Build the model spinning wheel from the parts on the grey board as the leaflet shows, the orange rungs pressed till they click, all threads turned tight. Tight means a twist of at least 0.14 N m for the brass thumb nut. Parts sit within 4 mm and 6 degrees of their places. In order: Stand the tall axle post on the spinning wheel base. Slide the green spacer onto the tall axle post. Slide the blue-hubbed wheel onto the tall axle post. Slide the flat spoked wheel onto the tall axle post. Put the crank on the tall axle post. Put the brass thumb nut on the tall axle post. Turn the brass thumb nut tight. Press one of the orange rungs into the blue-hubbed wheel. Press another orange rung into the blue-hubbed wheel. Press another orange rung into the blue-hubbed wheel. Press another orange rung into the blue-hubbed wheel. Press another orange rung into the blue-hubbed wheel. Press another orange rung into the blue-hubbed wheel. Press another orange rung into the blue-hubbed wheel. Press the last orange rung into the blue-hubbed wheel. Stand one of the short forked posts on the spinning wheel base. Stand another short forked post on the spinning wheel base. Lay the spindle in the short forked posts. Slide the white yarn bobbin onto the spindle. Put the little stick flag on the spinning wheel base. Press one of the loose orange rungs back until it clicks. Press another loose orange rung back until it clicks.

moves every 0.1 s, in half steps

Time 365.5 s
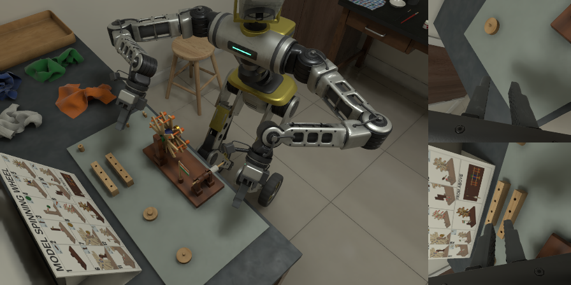C551 R428697424460576448516562577014e419668516 L521701358462576448518561577027e613664396

R481532530496508487500
hold
R500500500
hold
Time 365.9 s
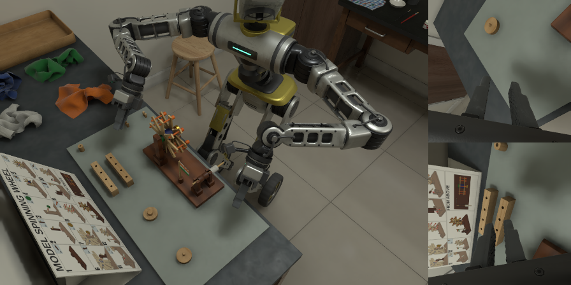C551 R425701427463577448522562575014e419670522 L521701358462576448518561577027e613664396

R500502491498516487526 L482494513493504504493
R503502474496542466500 L453484535480512510500
R507500461495562451500 L430478557472516516500
R515494454496570448500 L420476576469518518500e454510485
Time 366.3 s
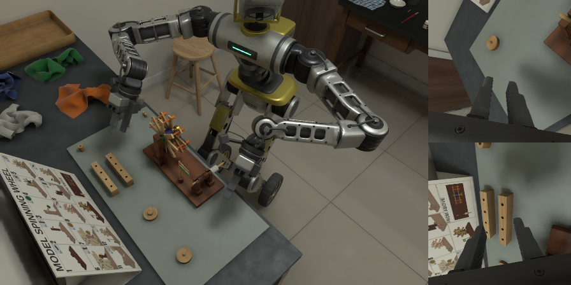C551 R426701423467583456554555564040e420671513 L512698365454567442519571568020e609665395

R527486455497572450500 L421478593466516517500e439512481
R536478460499574453500 L430482602466516517500
R546470466501576457500 L444490606466516517500
R554462473503576461500 L457496611464514518500
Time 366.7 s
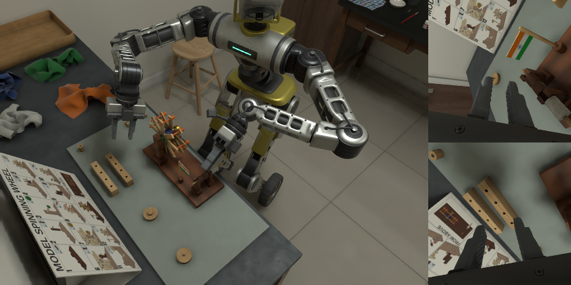C551 R433697414478593471593529521040e427669496 L497694386439545434516588545020e596670391

R563456482505576466500e534460438 L469504616462514517500
R569452490509578469500e532434448 L481510614462512517500
R572450497511578472500e531418460 L492514605462510517500e413554514
R575454503512578474500e530418471 L497518589463510516500
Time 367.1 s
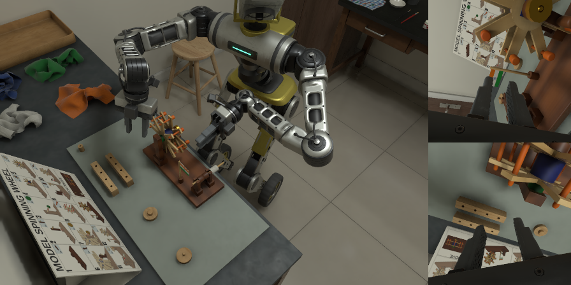C551 R448687412489598486594506467040e434657484 L493696410430518431507598518020e577681392

R571472507513574478500e529428481 L491516558470508515500
R559500511513568482500e521460485 L479510520477504512500
R538530510512550487500e509498491 L470504490486502507500
R516552505505524493500e496520497 L470500479
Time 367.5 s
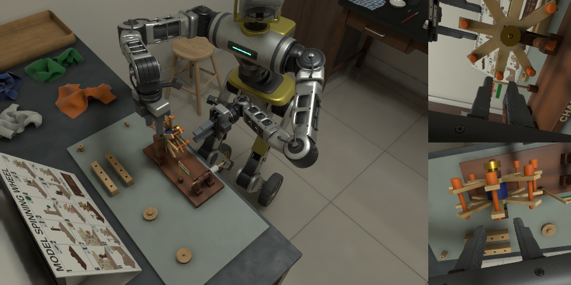C551 R460685413498600499568500427040e439648480 L489699417426499433499600500020e569686395

R503564501 L473500478
R500564500 L475498477
R500550500 L482498482
R500524500 L491500491
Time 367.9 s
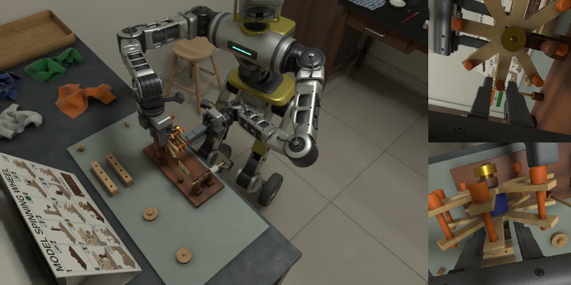C551 R461698414499600499566500425040e437654481 L484699412426499433499600500020e569685395

hold
hold
R500500500500500500460 L500500500500500500479
hold
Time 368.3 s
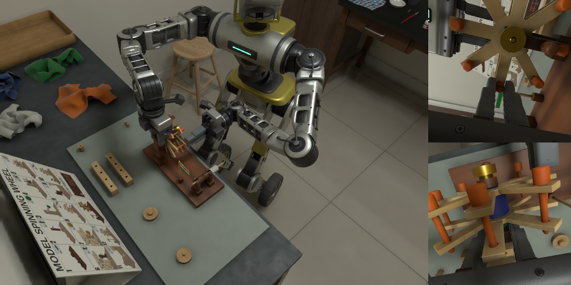C551 R461699414499600499566500425025e437655481 L483699412426499433499600500011e569684395

hold
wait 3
R499502498 L496500497
R500502500 L488500490
R503502501 L483500484
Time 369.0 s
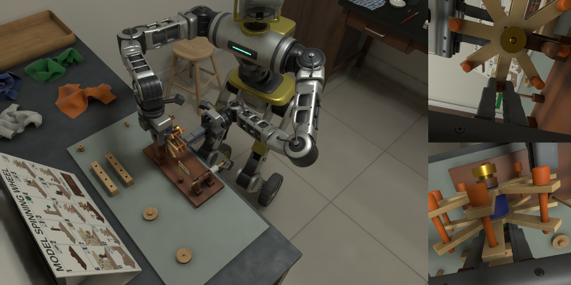C551 R461699413499600499566500425025e437655481 L482699411426499433499600500010e569684395

R504502503 L480500483
R506502504 L483498484
R506502504 L491498496
R505502502 L503500505
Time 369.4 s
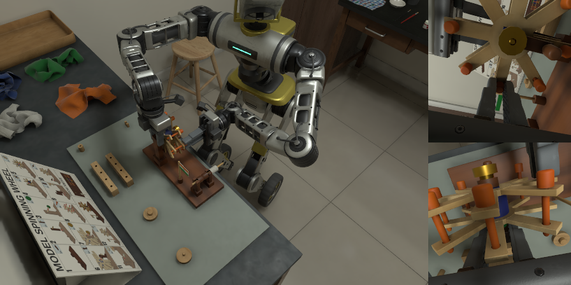C551 R460699413499600498565499424025e436655481 L481699410426499432499600500011e569684394

R504502500 L506500508
L509500509
R503502501502500499500 Le499496498
hold
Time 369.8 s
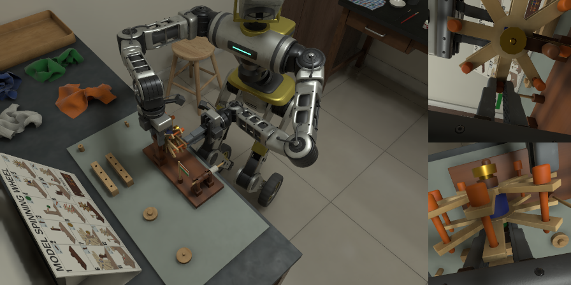C551 R461699413498600499567500425025e437655481 L482699411426499433499600500011e569684395

R500502500
hold
L503500501500500500510
hold
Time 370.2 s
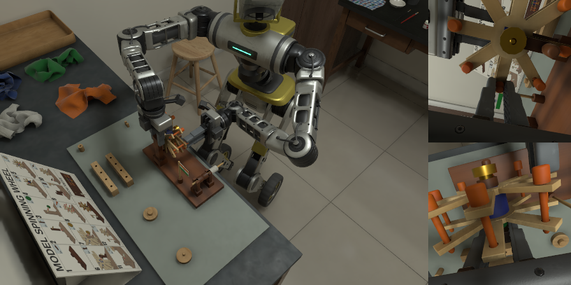C551 R461699413498600499567500425025e437655481 L482699411426499433499600500012e569684394

hold
hold
L501500502
L513500512
L523504524
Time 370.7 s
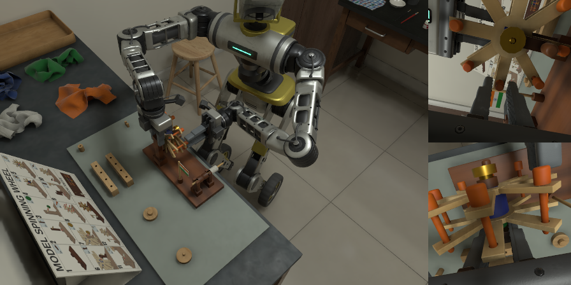C551 R461699413498600499566500425025e437655481 L483699412426499433499600500021e569685395

L523516529
L514528529
L501542524498500501500
L488550517
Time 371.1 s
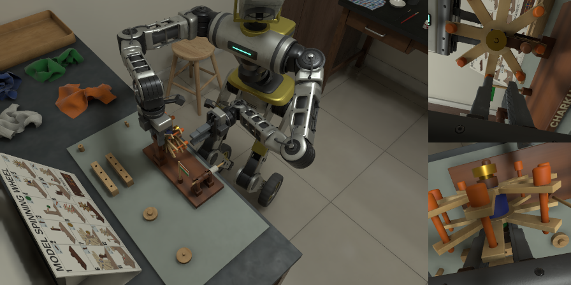C551 R461699413498600499566500425025e437655481 L487703418426499433499600500021e567690397

L478538504501500502500e496536518
L475522490e501522511
L476510483
L480502483
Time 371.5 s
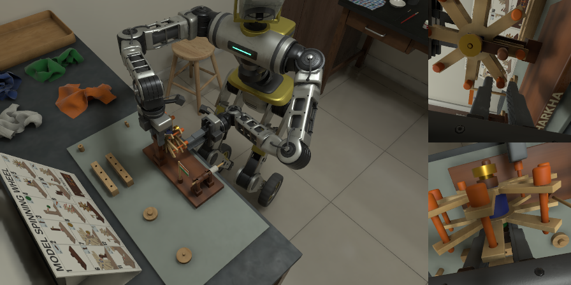C551 R461699413498600499566500425025e437655481 L482710417426498433498600500021e566695399

L487500488
hold
hold
hold
L503498501
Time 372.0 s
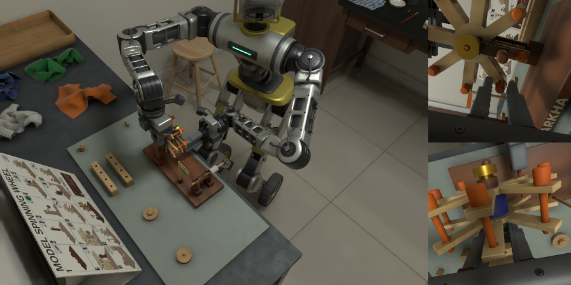C551 R461699413498600499566500425025e437655481 L480710416426498433498600500021e566695399

L504498503499502498500
hold
hold
L500500500
hold
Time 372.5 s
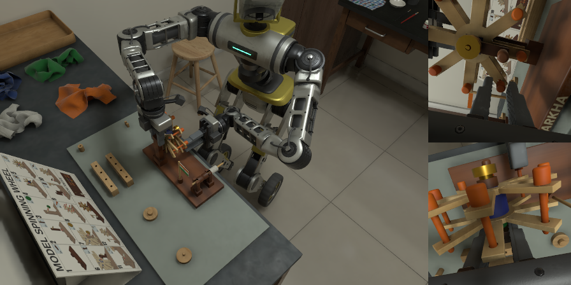C551 R461699413498600499566500425025e437655481 L481710416425499433499600499021e567694399

L500500500500500500479
hold
hold
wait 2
L496500496
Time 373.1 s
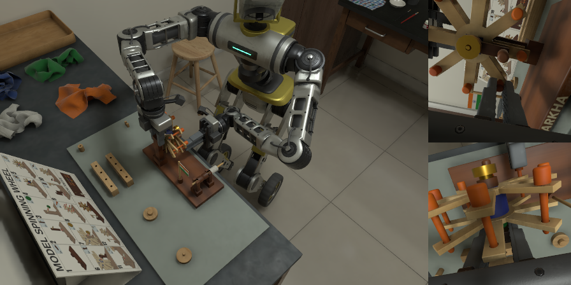C551 R461699413498600499566500425025e437655481 L481710416425498433499600499010e567694399

L490500489
R501502502 L486500485
R504502503 L483500484
R504502504 L483500484
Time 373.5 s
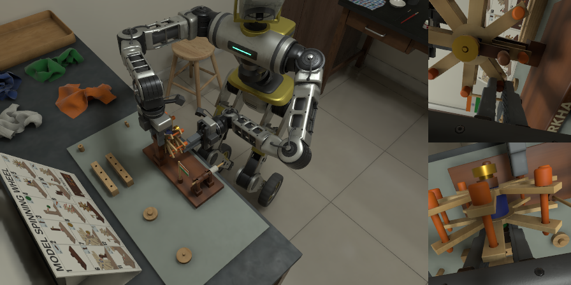C551 R461699413499600499566500425025e437655481 L479710414425499433499600499010e566694399

L482498482
R505502502 L491496491500500500500
R505502502 L503496501
R504502500 L507498505
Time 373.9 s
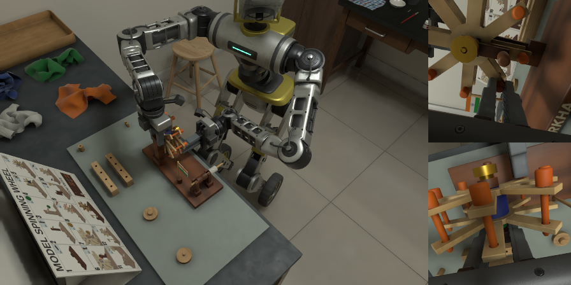C551 R460699413498600499566500425025e437655481 L478710414425499433499600500010e567694399

L508500507
hold
L504500503
hold
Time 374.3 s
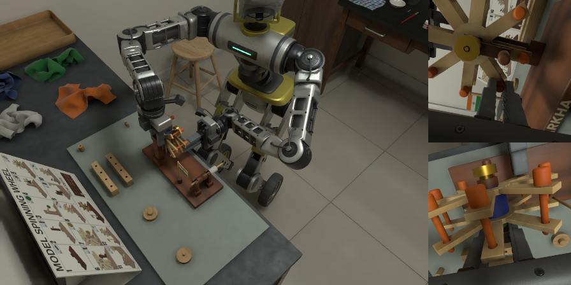C551 R460699413498600499566501425025e437655481 L479710414425499433499600500010e567694399

hold
L500500500
L496500497e496492497
hold
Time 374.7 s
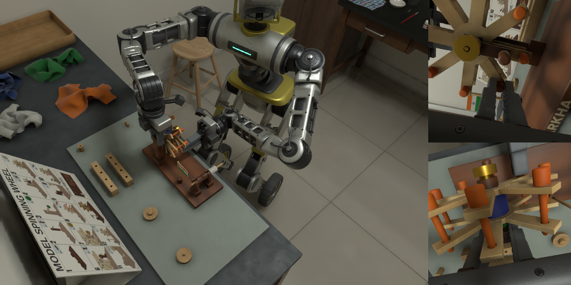C551 R460699413498600499566501425025e437655481 L479710414425499433499600500010e567693399

hold
hold
R503502501501500497515 L500500500500500500511
hold
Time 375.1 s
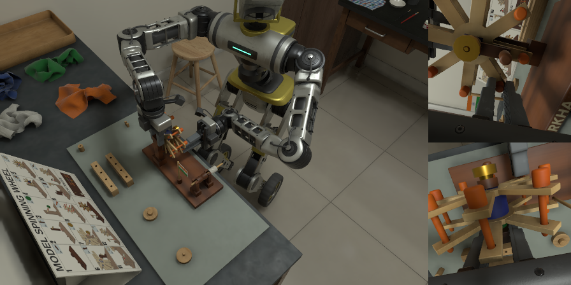C551 R460699413498600499566501425027e437655481 L479710414425499434499600499022e566693398

hold
hold
R500484500 L513500509503500501500
R500460500 L538498526506500504500
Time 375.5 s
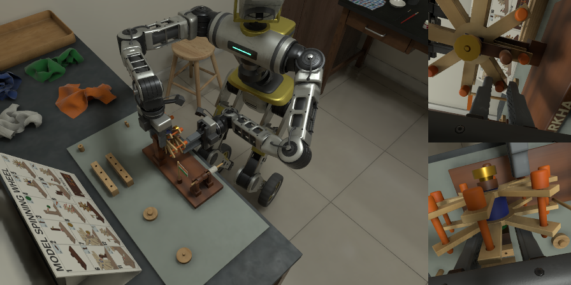C551 R461698413499600500566500425040e437655481 L480710415425499434499600500021e567693398

R500440500 L556488514514500511500
R500434500 L564468472525500523500e577482479
R494436501494500505500 L562452431534500532500e606456471
R479438504482500513500 L550442408538500535500e618442477
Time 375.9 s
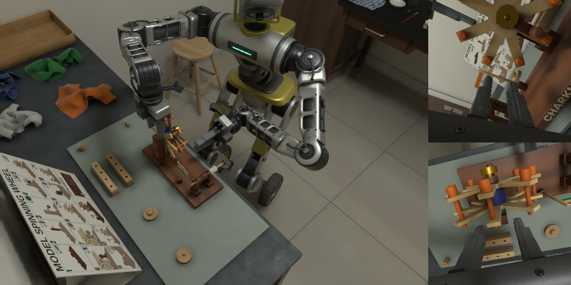C551 R461687413499600499566500425040e438648480 L491705413425499434487598514021e582690395

R453454513470500521500e466472553 L538438398537500533500e617436488
R426482522462500528500e445490581 L532438394537500533500e607436500
R405506534459500530500 L528438394537500533500
R397514540461500529500 L523436394539500534500
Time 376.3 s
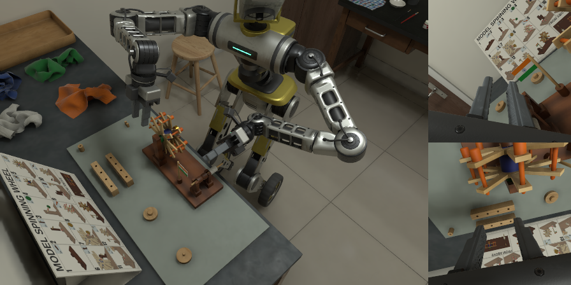C551 R446680418479594472567493426040e428646496 L500691388425499433461582542021e605677395

R399516544462500528500 L521436398541500538500
R403516544462498528500 L517436404546500542500
R427512537470498521500 L512452429539502534500
R465506520485500510500 L505476466520502517500
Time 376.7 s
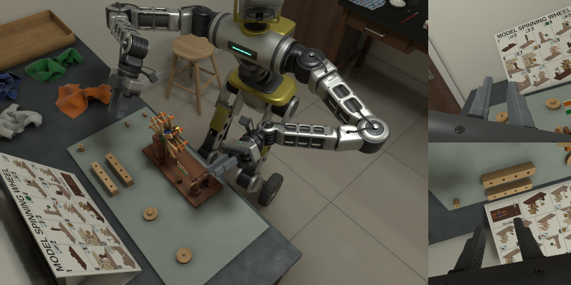C551 R426683427463578449570487429040e419654520 L503678369425499434443552564021e616671398

R493500504
hold
hold
hold
